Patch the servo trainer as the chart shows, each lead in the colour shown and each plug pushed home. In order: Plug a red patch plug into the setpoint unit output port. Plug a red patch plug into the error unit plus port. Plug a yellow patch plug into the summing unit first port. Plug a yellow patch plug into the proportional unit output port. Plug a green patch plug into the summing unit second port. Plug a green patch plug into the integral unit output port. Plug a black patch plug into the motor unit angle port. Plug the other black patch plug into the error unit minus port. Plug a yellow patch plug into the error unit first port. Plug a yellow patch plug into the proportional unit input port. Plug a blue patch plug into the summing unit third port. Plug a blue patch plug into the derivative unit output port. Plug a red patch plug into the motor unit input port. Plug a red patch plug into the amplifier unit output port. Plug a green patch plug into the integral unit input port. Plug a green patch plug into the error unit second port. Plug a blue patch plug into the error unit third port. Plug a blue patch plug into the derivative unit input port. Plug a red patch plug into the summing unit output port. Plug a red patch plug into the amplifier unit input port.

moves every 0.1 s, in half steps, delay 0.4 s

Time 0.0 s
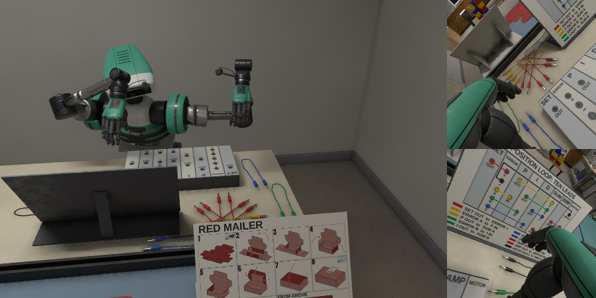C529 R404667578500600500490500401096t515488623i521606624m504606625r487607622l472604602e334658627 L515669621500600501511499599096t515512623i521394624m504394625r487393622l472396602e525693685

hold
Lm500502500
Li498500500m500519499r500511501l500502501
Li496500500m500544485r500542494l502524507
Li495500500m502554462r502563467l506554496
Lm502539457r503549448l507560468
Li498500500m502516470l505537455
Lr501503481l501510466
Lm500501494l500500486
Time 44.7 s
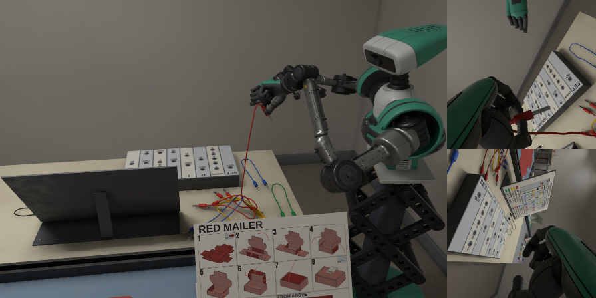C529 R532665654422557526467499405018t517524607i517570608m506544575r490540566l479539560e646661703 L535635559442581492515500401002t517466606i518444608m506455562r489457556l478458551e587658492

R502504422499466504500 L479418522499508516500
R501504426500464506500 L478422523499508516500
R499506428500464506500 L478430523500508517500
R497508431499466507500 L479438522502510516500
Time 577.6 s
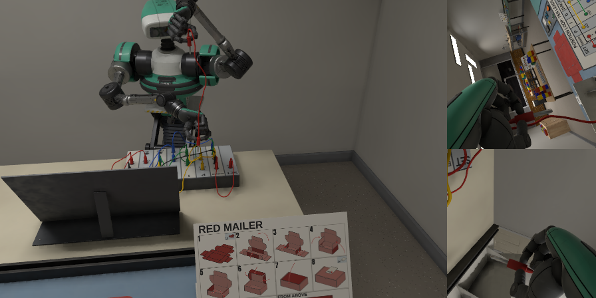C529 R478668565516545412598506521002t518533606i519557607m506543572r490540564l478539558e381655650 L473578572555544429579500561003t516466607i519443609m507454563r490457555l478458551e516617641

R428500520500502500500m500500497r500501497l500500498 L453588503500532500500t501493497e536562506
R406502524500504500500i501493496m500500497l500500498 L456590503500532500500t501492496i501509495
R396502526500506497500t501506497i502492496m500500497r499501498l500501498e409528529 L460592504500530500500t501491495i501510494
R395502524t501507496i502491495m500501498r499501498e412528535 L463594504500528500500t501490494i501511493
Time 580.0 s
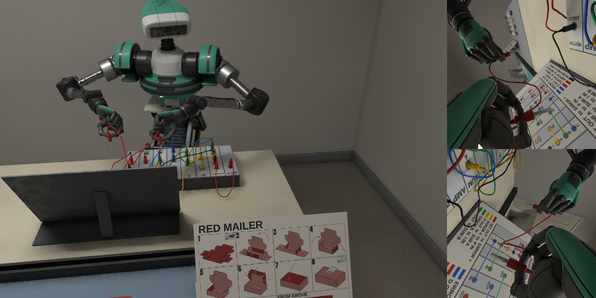C529 R391671580496544410600500495002t518533607i518556609m507545563r490543556l478542551e319661688 L440671573480543412597500477002t516466607i518443609m507454563r490457555l478458551e538665658

hold
B498499501
B492495505
B484490511
L497496509 B475485516
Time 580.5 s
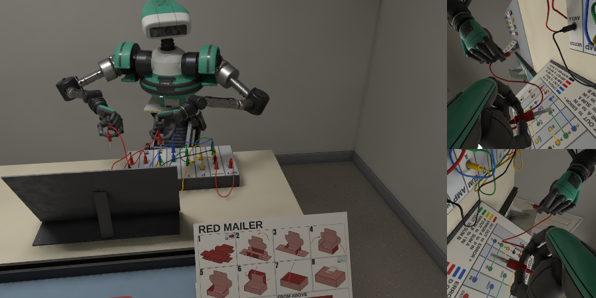C529 R391671580496544410600500495002t518534607i519556608m507545563r490543556l478542551e319661688 L440671573480543412597500477002t516466607i518443609m507454563r490457555l478458551e538665658

R496494510 B467480521
B460476526
B455473529
B452470531
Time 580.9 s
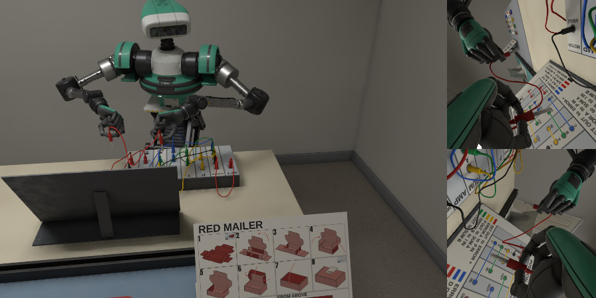C529 R392671582497544410600500497002t518533607i519556608m507545563r490543556l478542551e318661690 L441671576481544412598500479002t516466607i518443609m507454563r490457555l478458551e537665663

B450469533
B449469533
B451469532
B454471530
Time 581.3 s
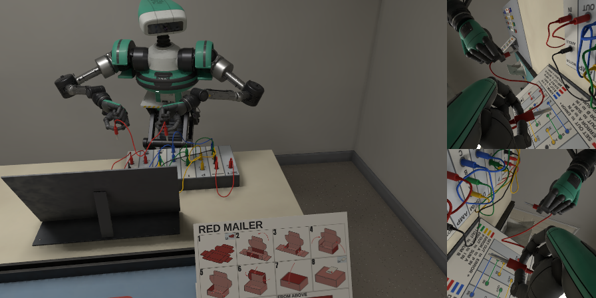C529 R394671597503544410600500504002t518533607i519556608m507545563r490543556l478542551e313661699 L444671595487544411599500486002t516466607i518443609m507454563r490457555l478458551e534665688

B458474527
B464478523
B471483519
B479488514
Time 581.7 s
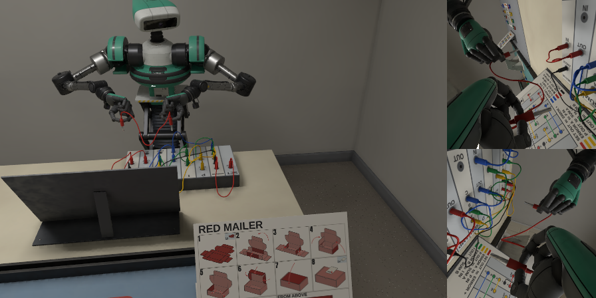C529 R396671617512544411599500514002t518534607i519556608m507545563r490543556l478542551e305661710 L445671619496543410600500496002t516466607i518443609m507454563r490457555l478458551e526665720

B488493508
hold
hold
hold
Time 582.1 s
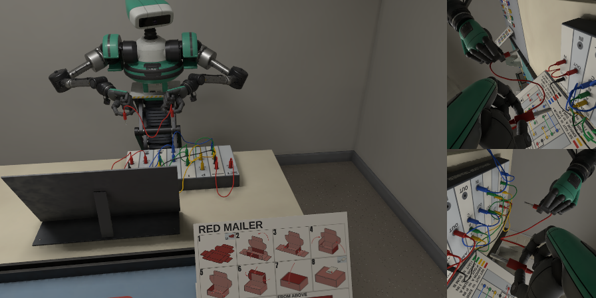C529 R395670631518544412598500521002t518534607i519556608m507545563r490543556l478542551e299661717 L445670637502543410600500503002t516466607i518443609m507454563r490457555l478458551e519665743

hold
hold
hold
hold
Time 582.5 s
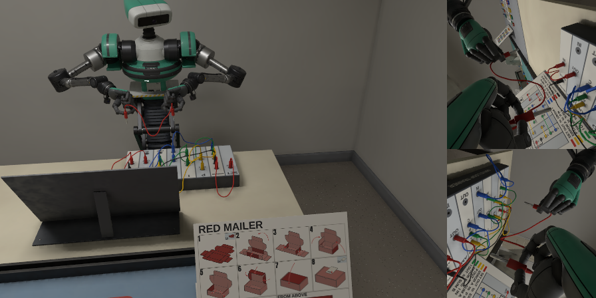C529 R396671633520544412598500522002t518534607i519556608m507545563r490543556l478542551e298661718 L445671640504543410600500504002t516466607i518443609m507454563r490457555l478458551e517665747

hold
R493506496503500500500 L487508496
R483514495507498501500 L470516494499498501500
R476526491511496503500 L456530491499496501500
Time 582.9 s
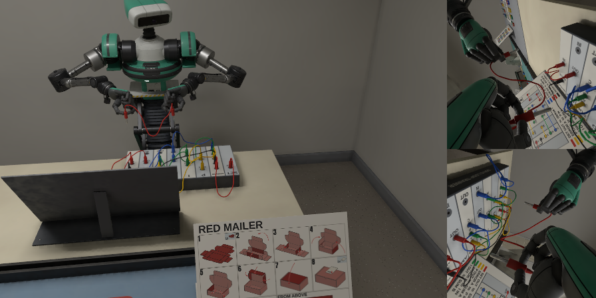C529 R396671633520544412598500522002t518534607i519556608m507545563r490543556l478542551e298661718 L445671640504543410600500504002t516466607i518443609m507454563r490457555l478458551e517665747

R473536488513496504500 L449544487499494504500
R473544488513496504500 L452556487499494504500
R477546489516496504500 L460564490497496503500i502508495
R483548492516496504500 L470566494497496503500t500493496i502509494
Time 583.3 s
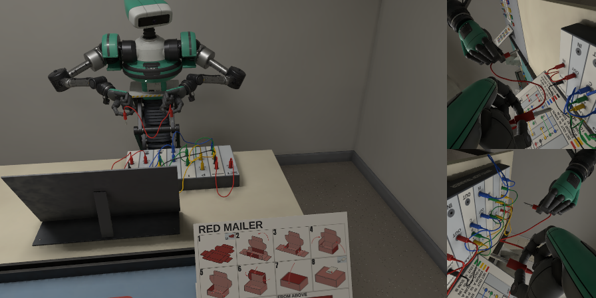C529 R394672633520546413597500522002t518534607i519556608m507545563r490543556l478542551e297660719 L442672639504543410600500504002t516466607i518443609m507454563r490457555l478458551e515667746

R489548495513496504500 L479570496497496503500t500494497i501507495
R491550497513496504500 L483574498497496503500
R493548496511496503500 L489574497499496501500
R494540497510498501500 L494560500499496501500t500495498
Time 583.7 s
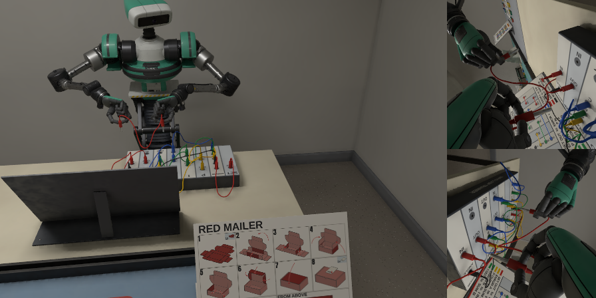C529 R388683630521556420597500526002t518534607i519556608m507545563r490543556l478542551e297661719 L432685636506542410600503508002t516466607i519443609m507454563r490457555l478458551e506678743

R499528499507498501500 L497542500
R500514500 L499522501
hold
hold
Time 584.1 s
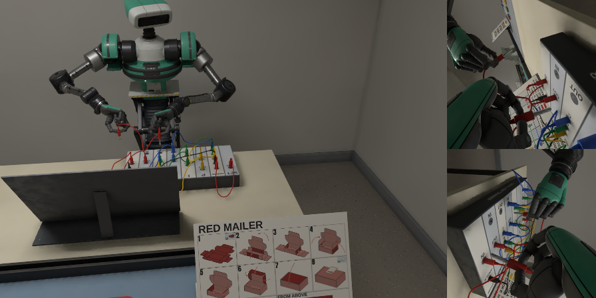C529 R386694629522564426596500529002t518534607i519556608m507545563r490543556l478542551e299664719 L429701635508541409599505511002t516466607i518443608m507454563r490457555l478458551e501685746

hold
R500500500
L500500500
L499504499503500500500
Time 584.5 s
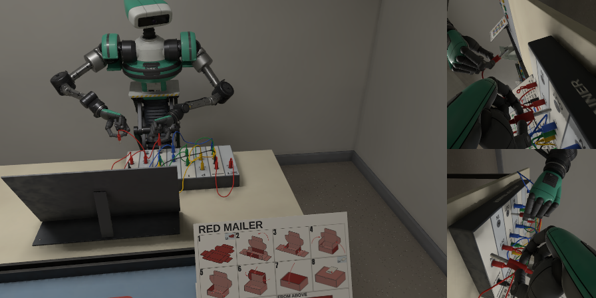C529 R386696629522565428596500529002t518534607i519557608m507545563r490543556l478542551e300665718 L428705636509541409599506512003t516466607i518443608m507454563r490457555l478458551e500687747

L497510500504498498500
L497510500
L500510500501500499500
L500510500
L500512500
hold
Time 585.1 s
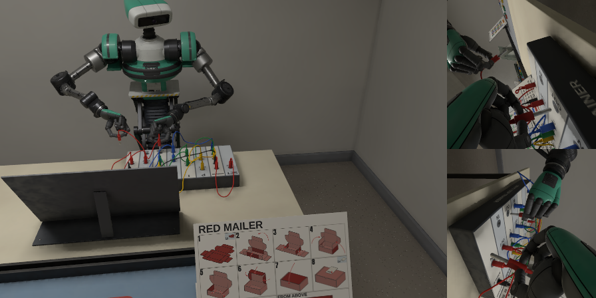C529 R386697629522565428596500529002t518534607i519557608m507545563r490543556l478542551e300665718 L428706635509542410599505512003t516466607i518443608m507454563r490457555l478458551e500687746

hold
hold
L500504500507500501500t500492496i502509494
L500506500510500501500t500491496i502510494
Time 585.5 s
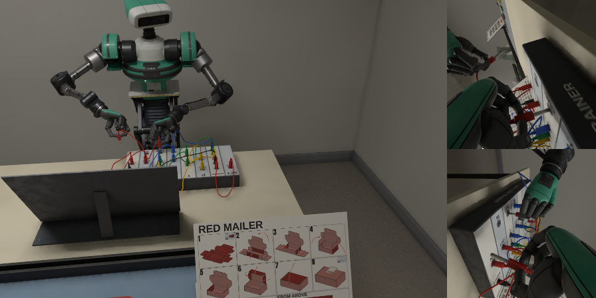C529 R386697629522565428596500529002t518534607i519557608m507545563r490543556l478542551e300665718 L428708635510543410599504513003t516466607i518443608m507454563r490457555l478458551e499687746

L500508500507500501500
L501512501
L501514501
L501518501t501489495i502512493
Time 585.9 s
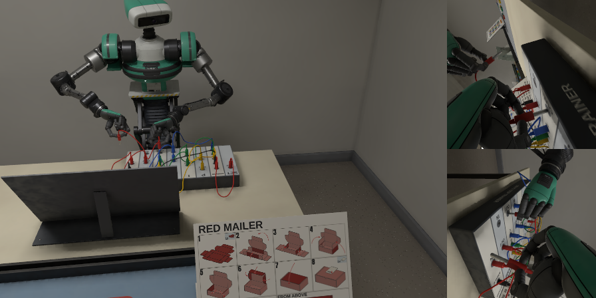C529 R386697629522565428596500529002t518534607i519557608m507545563r490543556l478542551e300665718 L428709635509545411599504513003t516466607i518443608m507454563r490457555l478458551e499687746

L500520500t502488494i503513492
R500500500 L500520500t502486493i502515491
L501522501t503484492i501516490
L500524500t505483490i504518487
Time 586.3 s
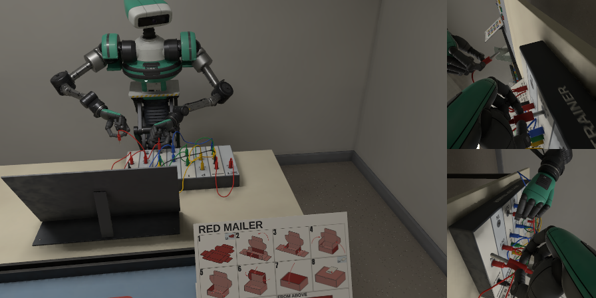C529 R386696629522565428596500529002t518534607i519557608m507545563r490543556l478542551e300665718 L428711635509547412599505513002t515466606i518443608m507454563r490457555l478458551e499686745

L500526500t505482490i504519486
L500528500
L499528499t506483491
L500524500
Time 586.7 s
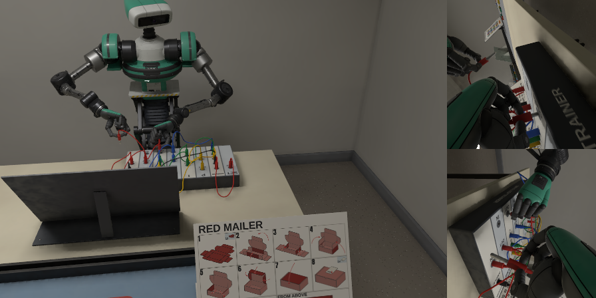C529 R386696630522565428596500529002t518534607i519557608m507545563r490543556l478542551e300665718 L428713636509547412599505513002t514466606i519443609m507454563r490457555l478458551e499687746

L500522500
hold
L499520499
L499518499
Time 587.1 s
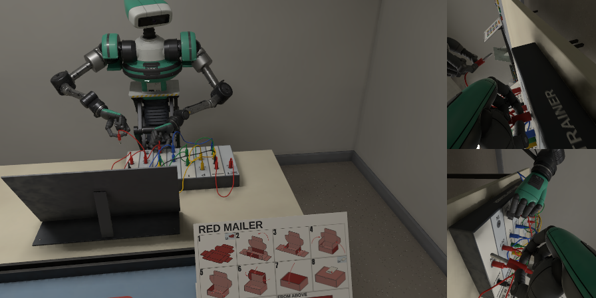C529 R386696630522565428596500529002t518534607i519557608m507545563r490543556l478542551e300665718 L428716636509547412599505513002t513465606i518443609m507454563r490457555l478458551e499688746

L499510499t506482490i504518487
L499504499
L499502499
hold
hold
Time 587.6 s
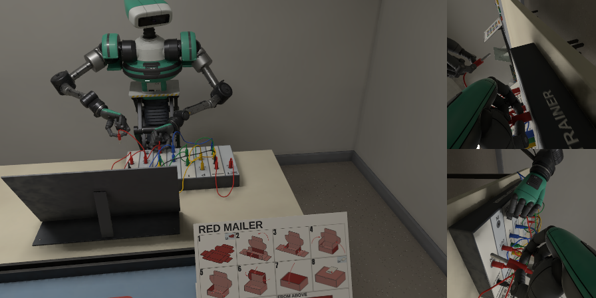C529 R386696630522565428596500529002t518534607i519557608m507545563r490543556l478542551e300665718 L428716636509547412599505513002t513465606i518443609m507454563r490457555l478458551e498688746

Lt503491496i502510495
Lt499500500i500501500
Lt500501500i500499500
Lt499502500i499498500
Lt500503501i499497500
Lt500503501i499497500
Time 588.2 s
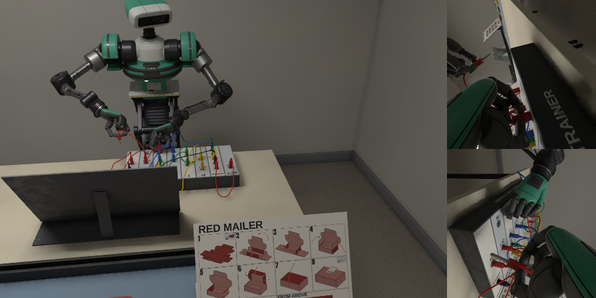C529 R386696630522565428596500529002t518534607i519557608m507545563r490543556l478542551e300665718 L428716636509547412599505513002t514466606i519443609m507454563r490457555l478458551e499688746

Lt502508500i499492499m500501504r500501504l501502502
Lt503508500i499494499m500502507l500501502
Lt504503500m500502507r500502506l500501504
Lt503498500m500500506r500501504l500501503
Lm500500504r500500504l501502504
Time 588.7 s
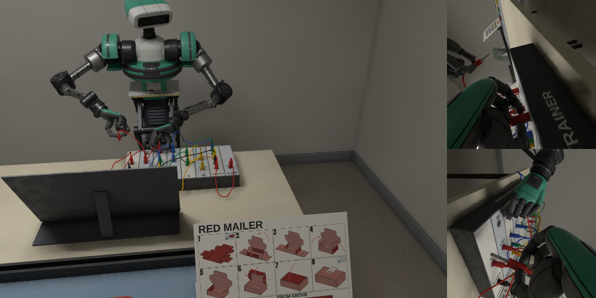C529 R386697629522565428596500529002t518534607i519557608m507545563r490543556l478542551e300665718 L428717635509547412599504513007t513469607i518440609m507454563r490457555l478458551e498688746

Lm500500503r500500503l501501503
L501496501t500499500l501500504
L501492501501500499500r500500502l501500502
L501488499r500500502
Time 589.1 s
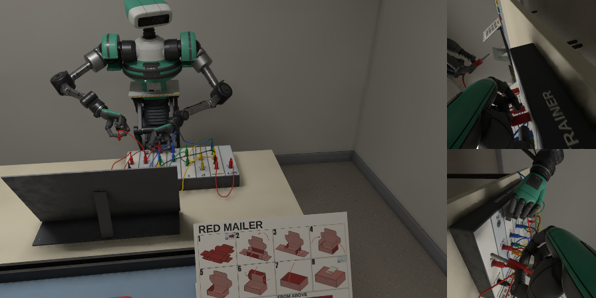C529 R386696629522565428596500529002t518534607i519557608m507545563r490543556l478542551e300665718 L428716635509547412599504513014t517474607i517434608m507457571r490459562l478460555e498688746

L501482499501500496500
L501480499
L503478500501500496500
L503480500
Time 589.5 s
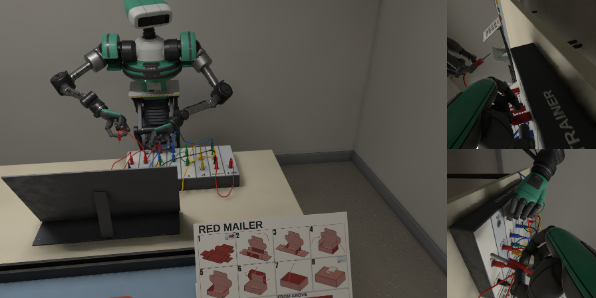C529 R386696629522565428596500529002t518534607i519557608m507545563r490543556l478542551e300665718 L428715636509548413599504513012t517472607i517434608m507457574r490459565l479461559e499687745

L501484499501500499500
L501492499501500499500
L500496500
hold
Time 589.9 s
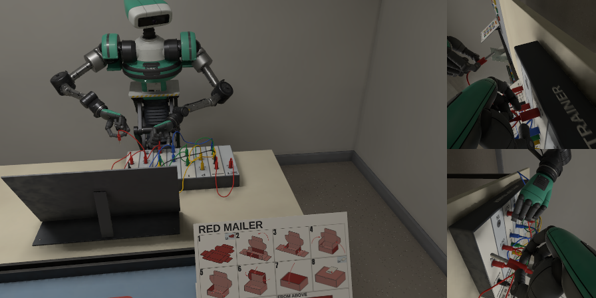C529 R386697629522565428596500529002t518534607i519557608m507545563r490543556l478542551e300665718 L429712635511548413599501513012t517472607i517434608m507457574r490459566l479461559e500686744

hold
Lt500495500i501506500
hold
Li501506500
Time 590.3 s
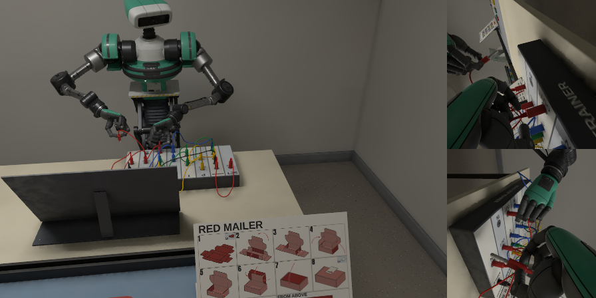C529 R386697629522565428596500529002t518534607i519557608m507545563r490543556l478542551e300665718 L429710635511549413599500513012t517472607i517434608m507457574r490459566l479461559e500685743

Li500506500
Lt500499500i500506500
Lt500498500i501506500
Lt500497500i501506499
Lt500496500i500500499
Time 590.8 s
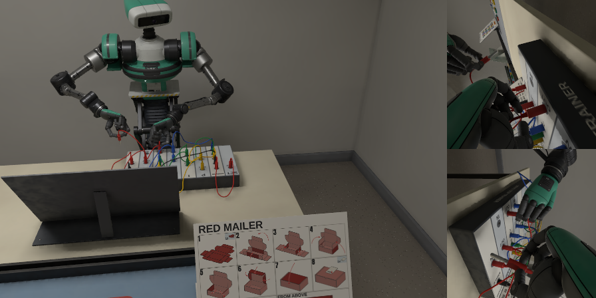C529 R386697629522565428596500529002t518534607i519557608m507545563r490543556l478542551e300665718 L429710635511549413599500513005t517468607i518439608m507457574r490459566l479461559e500685743

Lt500496500
Lt500496499
Lt501499498i501504498
Lt501495496i502509496m500500497r500500497l500500498
